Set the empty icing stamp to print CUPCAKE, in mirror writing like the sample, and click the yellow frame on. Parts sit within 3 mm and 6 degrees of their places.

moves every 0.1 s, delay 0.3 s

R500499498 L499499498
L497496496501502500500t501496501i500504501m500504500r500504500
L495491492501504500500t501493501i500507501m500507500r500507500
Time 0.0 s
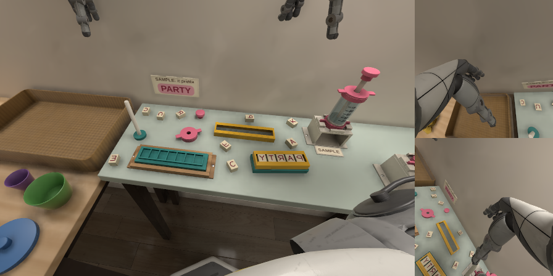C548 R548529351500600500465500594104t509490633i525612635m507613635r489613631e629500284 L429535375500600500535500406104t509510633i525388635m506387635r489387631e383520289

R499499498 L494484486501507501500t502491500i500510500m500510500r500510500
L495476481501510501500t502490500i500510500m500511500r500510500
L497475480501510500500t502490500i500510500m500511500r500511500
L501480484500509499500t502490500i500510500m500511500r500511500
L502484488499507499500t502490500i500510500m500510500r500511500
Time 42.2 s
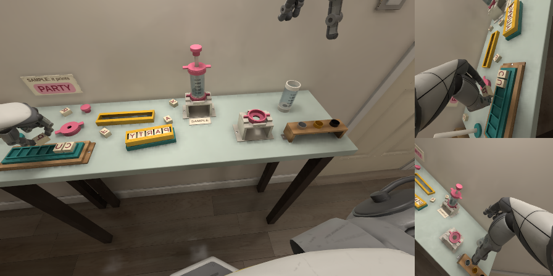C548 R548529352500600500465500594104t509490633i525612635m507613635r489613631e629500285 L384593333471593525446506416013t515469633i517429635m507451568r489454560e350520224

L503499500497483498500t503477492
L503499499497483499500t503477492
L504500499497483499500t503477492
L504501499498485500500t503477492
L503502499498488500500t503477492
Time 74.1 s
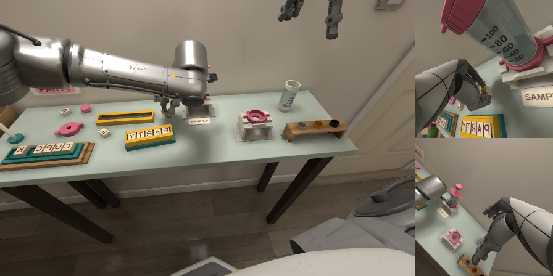C548 R548529351500600500465500594104t509490633i525612635m507613635r489613631e629500284 L465600370476595483558500419012t516468634i517428635m507451568r489454560e419529310

L451484479493512493500t502476492e442489470
L448485478493511492500t502476492e442492465
L447488479494509492500t502476492e446495462
L447490480496508493500t502476492
L447493479498507495500t502476492
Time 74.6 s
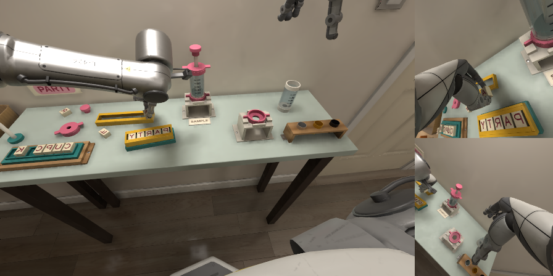C548 R548529351500600500465500594104t509490633i525612635m507613635r489613631e629500284 L452595364479596481546492412012t516468634i517428635m507451568r489454560e397524300

L447495478499507496500t502476492
L448498478501507497500t502476492
L448499477502508498500t502476492e465502451
L449500475503509500500t502476492e469502449
L450500473504509502500t502476492e473502447
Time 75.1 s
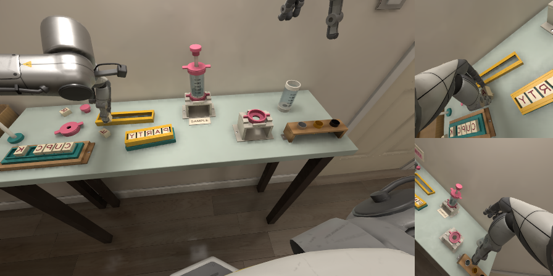C548 R548529351500600500465500594104t509490633i525612635m507613635r489613631e629500284 L422590352488596476528481406012t516468634i517428635m507451568r489454560e370523278

L450502473505508504500t502476492e477504447
L450503473507506506500t502476492e481505448
L457504477507503507500t501476492
L467505482506501507500t501476491i504525491
L474508487504500506500t501476491
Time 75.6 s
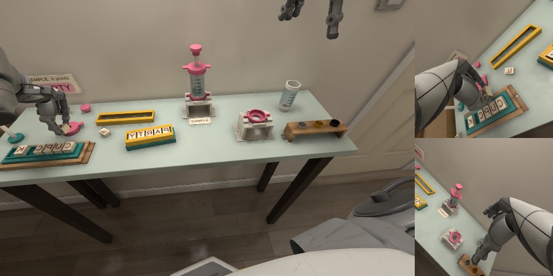C548 R548528351500600500465500594104t509490633i525612635m507613635r489613631e629500284 L394590339483597485513487402012t516468634i517428635m507451568r489454560e354524249

L478510489503500505500t501476492
L483509492502500503500t501476492
L492505495t501476492
Lt501476492
Lt501476492
